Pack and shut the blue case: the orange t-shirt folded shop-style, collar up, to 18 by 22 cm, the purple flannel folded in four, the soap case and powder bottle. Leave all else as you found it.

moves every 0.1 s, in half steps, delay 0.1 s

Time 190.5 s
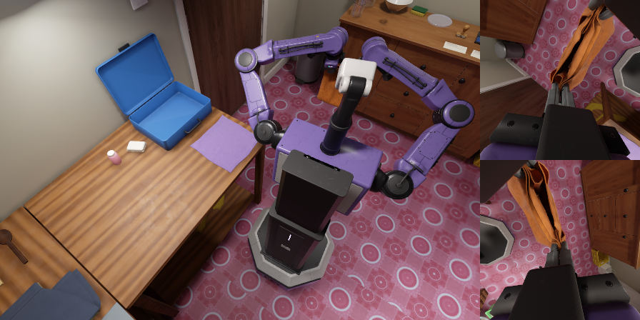C556 R626699481519590538560458568006e671671402 L597699498523590536474542413007e503672480

B524500500
B515500500
R498496495
hold
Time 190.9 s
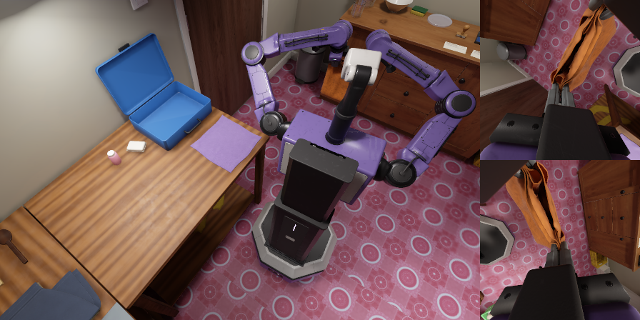C556 R631699491519590538560459568006e677671411 L602699508523590536474542413007e508672489

hold
hold
hold
hold
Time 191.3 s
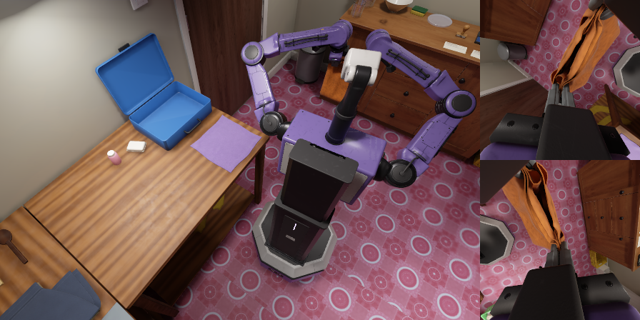C556 R631698490520590538560458568006e677671411 L602698507523590537474542413007e508672489

hold
hold
hold
hold
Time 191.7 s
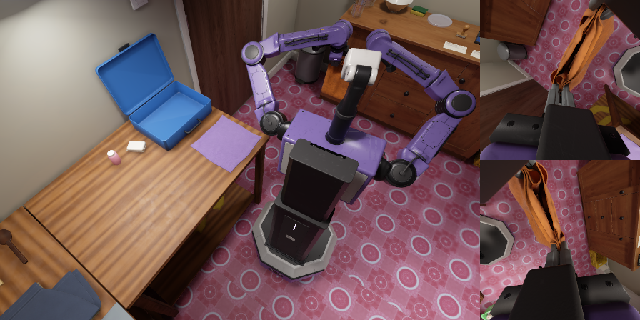C556 R631698490520590538560458568006e677671411 L602698507523590536474542413007e508672489

hold
hold
B500500502
B500500507
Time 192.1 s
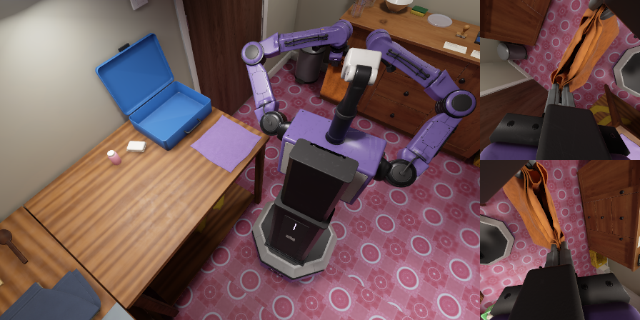C556 R631699490520590538560458568006e677671411 L602699507523590536474542413007e508672489

B500500515
B501500523
R497500501 B501500531
R497500501 L497500501 B501500538
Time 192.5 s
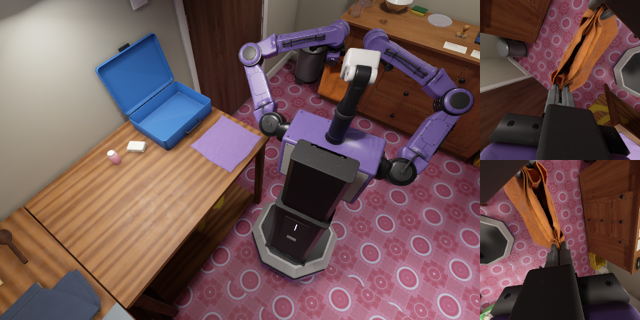C556 R627698492518590539558458570006e676671415 L598698508522590537478542412007e505672487

B500500544
B501500550
B501500557
L498500499 B501500563
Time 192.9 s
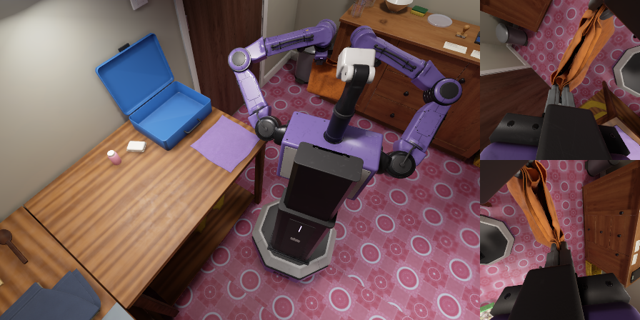C556 R614699499513590541549458577006e671671428 L582699511517590540489542410007e493672478

R497500501 B501500568
B501500572
B502500576
L498498499 B502500579
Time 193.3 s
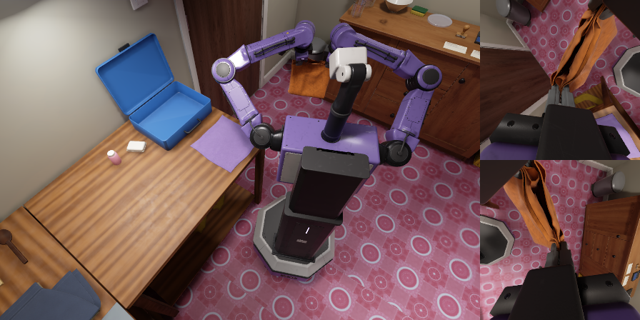C556 R591699505505590543533458585006e661671447 L558699511509590542506542409007e476672462

B502500583
R500500500500498500500 L498500499500498500500 B501500585
R499498497 B501500587
B501500587
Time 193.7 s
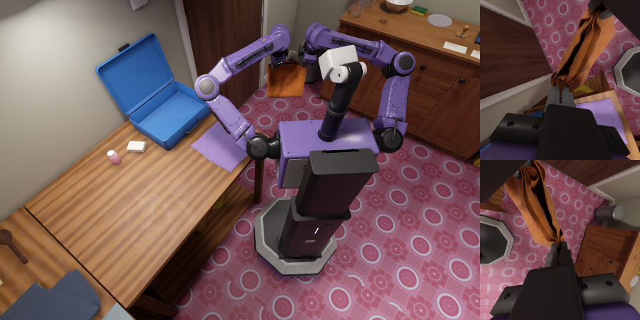C556 R562699507495590543512458590006e644671467 L529699505499590543527542413007e461672438

B502500588
B502500588
B502500587
B501500585
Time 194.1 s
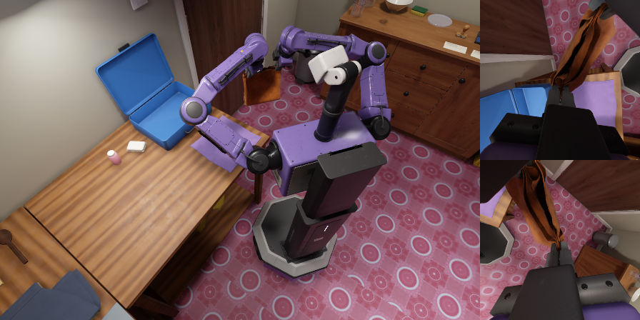C556 R532698501484590540489458590006e622671484 L500699491488590541549542423007e452672409

B501500582
B501500579
B502500575
B502500571
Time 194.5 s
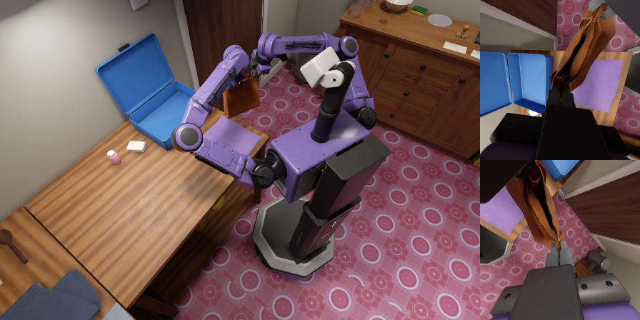C556 R506698489475590535467458585006e597671493 L477699471478590537566542437007e450672380

B501500566
R502500501 L502498501 B501500561
B501500555
B501500548
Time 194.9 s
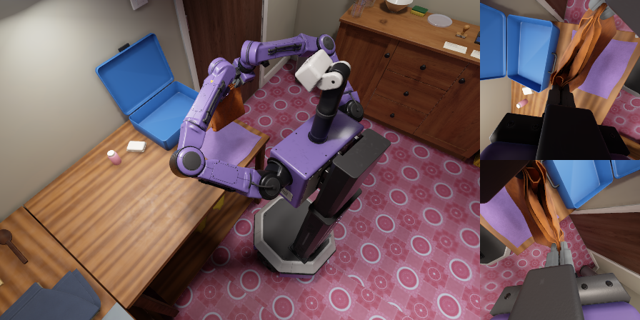C556 R487698475469590529452458577006e576671496 L463699451472590532577542451007e454672357

L501500503 B501500542
B501500535
R502500501 B501500528
B500500520
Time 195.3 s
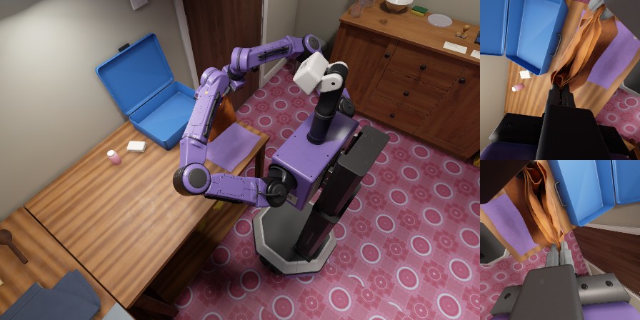C556 R477699464465590525442458570006e562671497 L455699438468590529582542461007e458672343

L501500503 B500500513
R503500503500502500500
hold
hold
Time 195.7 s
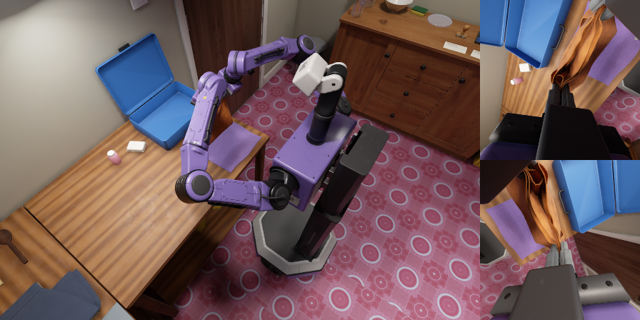C556 R474699460464590524439458568006e558671496 L453699433466590527584542465007e460672338

hold
hold
hold
hold
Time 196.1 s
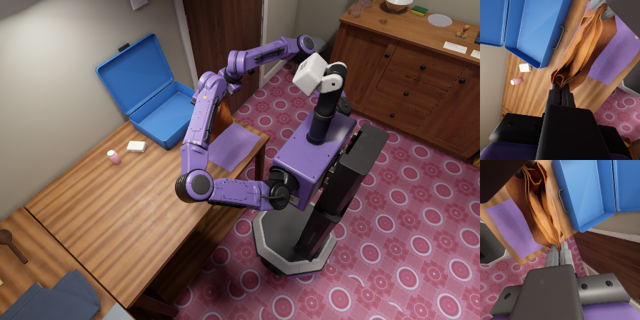C556 R474699460464590524440458568006e558671496 L453699433466590527584542465007e460672338

B502500500
B510500501
B523500501
B531500501
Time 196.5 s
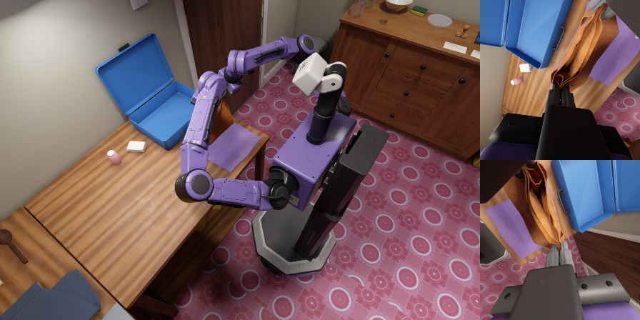C556 R474698461464590524440458568006e557671497 L453698434466590527584542465007e459672339

B527500501
hold
hold
hold
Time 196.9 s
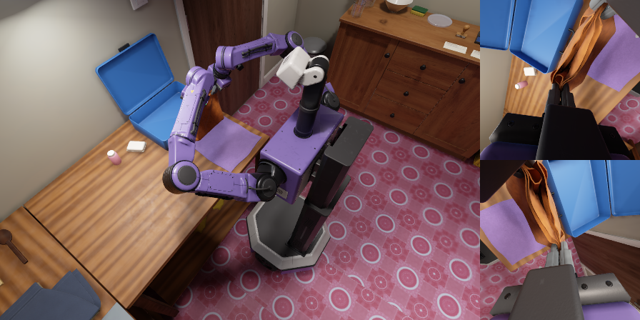C556 R463700468465591523440459568006e548671503 L442700441467591527584541465007e451672345

hold
hold
hold
hold
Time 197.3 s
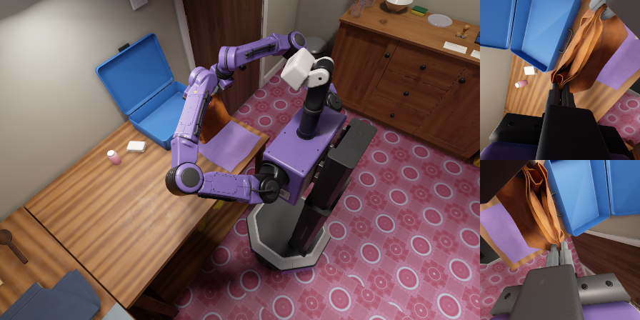C556 R465698466464590524440458568006e549671503 L445698439466590527584542465007e452672345

hold
hold
hold
hold
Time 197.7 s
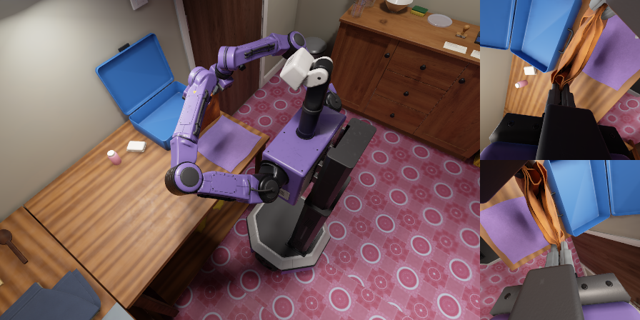C556 R465698466464590524440458568006e549671503 L445698439466590527584542465007e452672345

hold
hold
hold
hold
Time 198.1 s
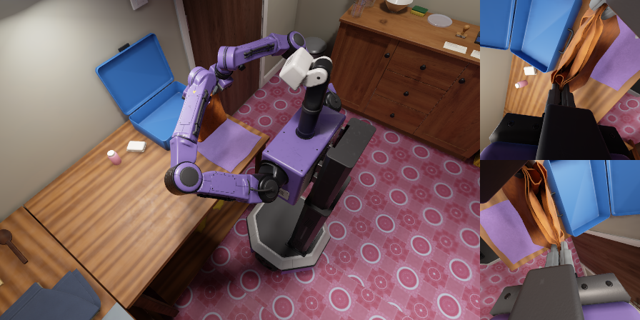C556 R465699467464590524440458568006e549671503 L445699440466590527584542465007e452672345

R493500513501500503500 L493500513502500501500
R484500526502498505500 L484500526505502504500
R473500546503498510500 L473500546509502505500
R463500563502496513500 L464500561513504507500
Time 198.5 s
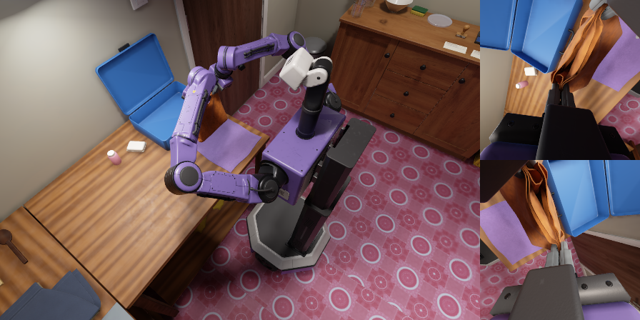C556 R464699468464590524440457568006e549672503 L444699441466590528583543465007e451672346

R457500574503496516500e503542533 L456502571514504507500
R453502579502496518500e501546532 L452502576516506510500
R451502578504496518500e500548530 L450502576516506510500
R449502578504496518500e500544525 L450502576516506510500
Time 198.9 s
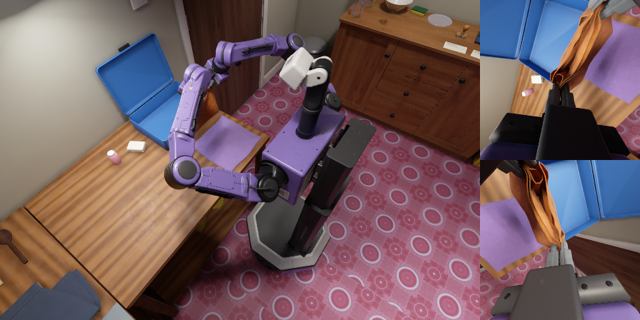C556 R458699478457587524442452566006e549677508 L438699451464587534581548466007e450673351

R448502575504496518500e498542523 L448502575516506510500
R446502574506496519500e497540520 L446502574516506510500
R444504574506496519500e495538515 L444504574518506510500e485528543
R443504573506496519500e493538513 L443504573518504510500e487530544
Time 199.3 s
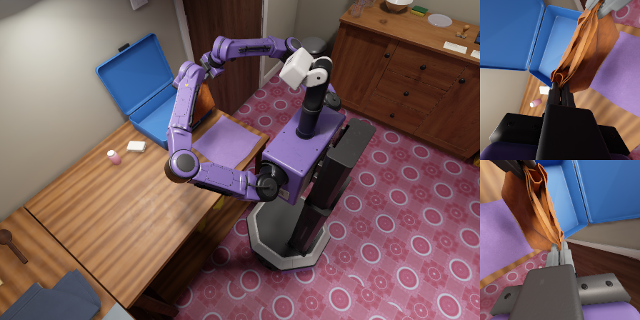C556 R450699490448582525445446564006e549684511 L430699463461582542578554467007e448676359

R441506571506496519500e490536509 L441504572518504510500
R439504570506496519500e489534507 L439504570518504510500
R438504569506496519500e486532504 L438504569519504513500
R436504569508498520500e485528499 L436504569518502515500
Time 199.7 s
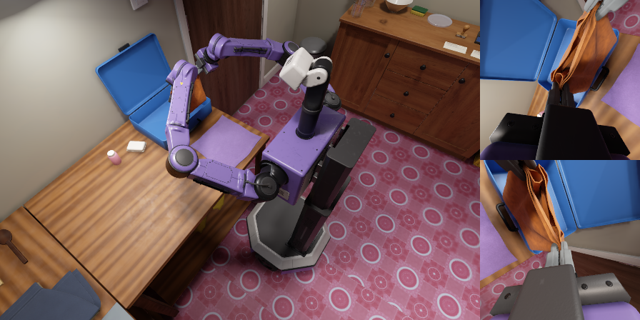C556 R441700501440576526450439561006e548689513 L421700474458576550574560470007e446680366

R434504566509500522500e482530498 L434504566517500517500
R433504564511500523500 L434504566517500517500
R433504564511500523500 L434502566519500517500
R433502564511500523500 L433504564519500517500
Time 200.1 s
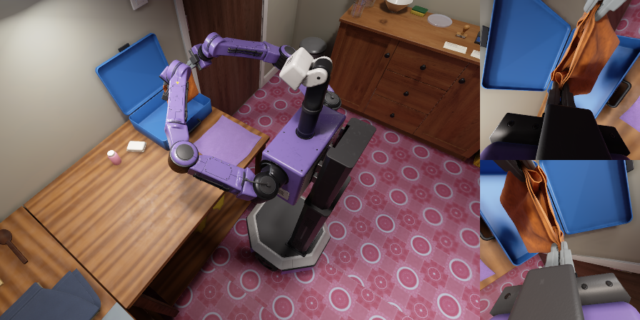C556 R431701512432568529456432558006e545694513 L411701485453568556569568475007e446684373

R434504562509500522500 L431506563519500517500
R432506561509500522500e471522481 L431506563517500517500e507528551
R432508561511500523500e469524481 L432508561519500517500e507534551
R431512558511500523500e466526475 L432510561519498517500e511536555
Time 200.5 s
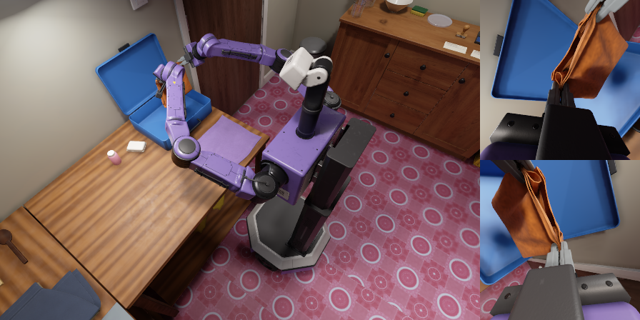C556 R421702522425558532464424554006e541696510 L400702495448559562563575482007e447687381

R431516557512502525500e467524474 L431518557521498518500
R433522553510502525500e466526469 L432524555519498517500
R439536547510500520500 L439536548517500517500
R446548538509500518500 L446548540514500513500
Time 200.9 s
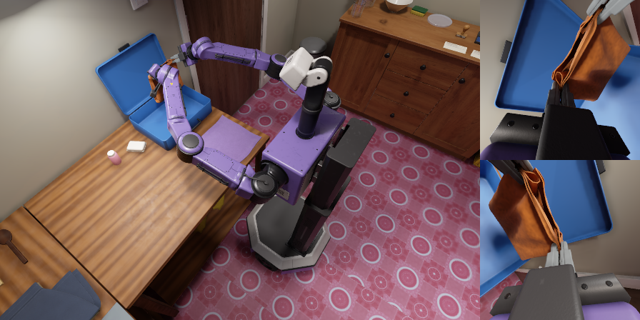C556 R410704532419547535474418550006e535700506 L390704504443547567557582490007e449693390

R455562531506500513500 L457564532511500510500
R465570522504500512500 L466572524510500508500
R476580515504500508500 L477580517
R484582509 L483582511
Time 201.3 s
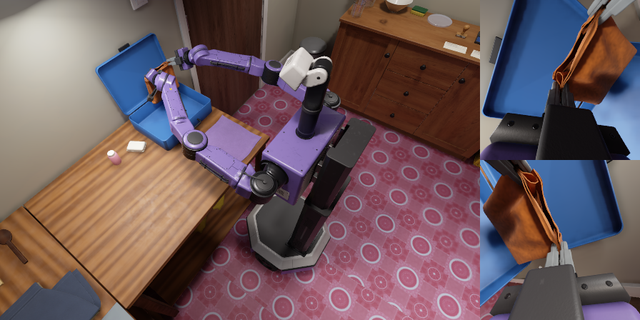C556 R403713538416540537480414547006e530705502 L382713510441540570552585496007e451699396

R492574506e499538497 L492574506
R497558503 L497558503501500503500
R500538500 L498538499
L500518500
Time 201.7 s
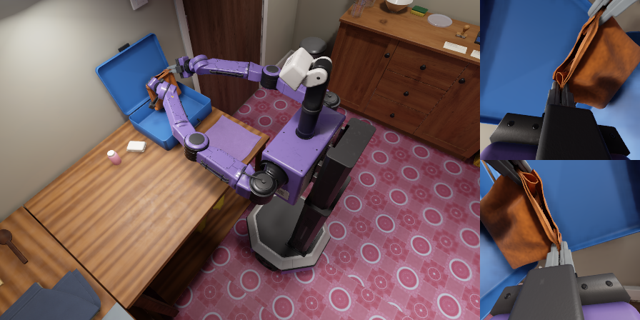C556 R401725539415538537481413546006e529710501 L380725512440538571551586497007e451705398

hold
hold
hold
hold
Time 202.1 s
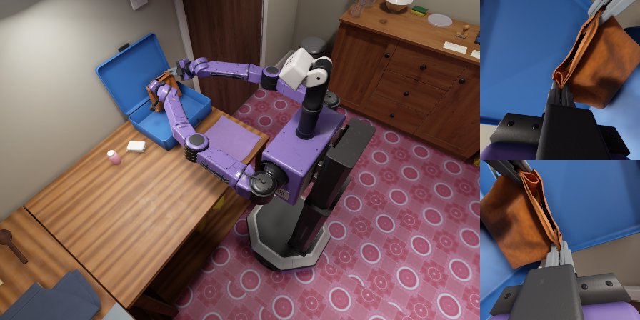C556 R401727539415538537482413546006e529712501 L380727512440537571550586497007e451706398

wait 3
R503506497499500497500 L505508498497500497500
R509516493496500494500 L509518493494500492500
R518530485490500486500 L518530485490502486500
R526540481488498481500 L526540480485502482500
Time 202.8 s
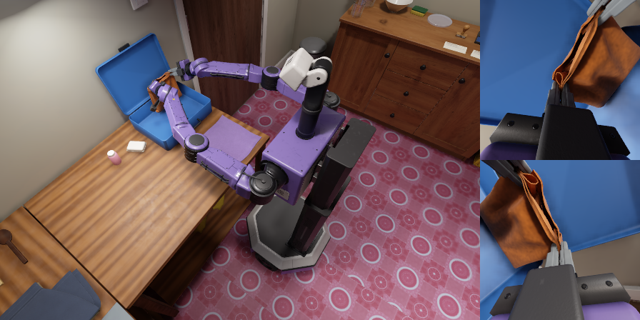C556 R401729538416540537480414547006e530712501 L381729511441540570552585496007e451706398

R532546475485498476500 L534544476479502480500e487506476
R535546472486498474500e514506515 L537546473478502478500e488504481
R540546471485498471500e511506517 L540544471476502477500e490506481
R540546470485498471500e510506514 L540544470476502477500e491502482
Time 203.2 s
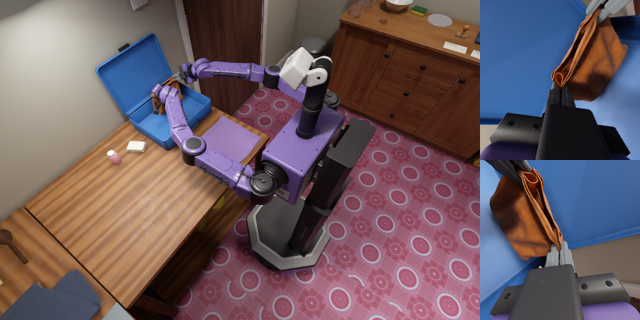C556 R406736535421552533470421553006e532712504 L386736508447553566561578487007e449706395

R540544470485498471500e511508510 L540544470476502477500
R540544470485498471500 L542544470478502478500
R540544470485498471500 L542542470478502478500
R540542470485498471500 L542542470478502478500
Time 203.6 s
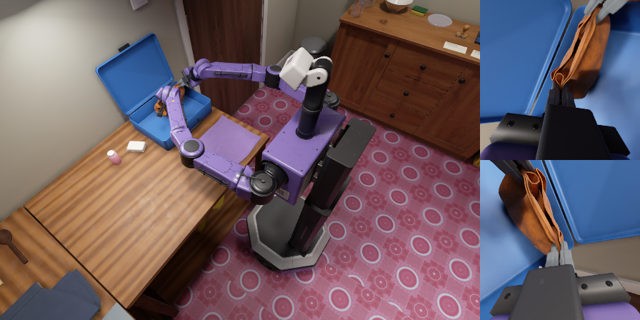C556 R412743530430566527458431559006e534714506 L392743503454566559570568477007e448706392

R540544470485498471500 L542542470477502475500
R540544470483496471500 L542544470477502475500
R542544470483496471500 L542544470475504474500
R542544470482496468500 L542544470475504474500
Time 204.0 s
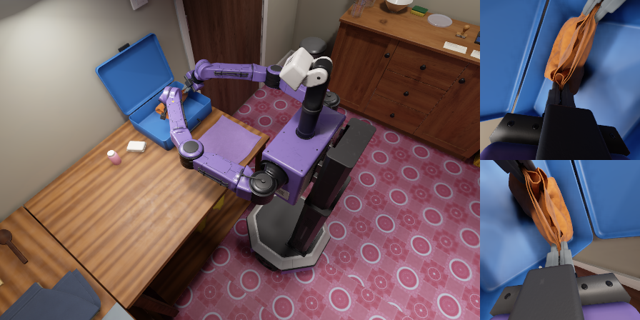C556 R418750525441578520448443564006e534714507 L399749498464578551577556469007e447706391

R543544468482498468500 L543544468476504472500
R543542468482498468490 L543542468476502472500
R543542468483498469500e489510488 L543542468476502472500
R543540468483498469500e488514485 L543540468475502474500
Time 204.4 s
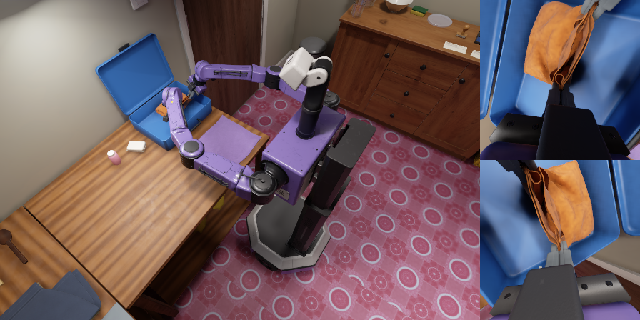C556 R425756520454588511439459568005e534714506 L405756493477588541583540461007e448707392

R544540466484498467500e483510481 L543540468474502476500e508516520
R543538468486498468500 L543538468474502478500
R538532471488498473500 L538532471477502481500
R531524477491498478500 L531526477482502485500
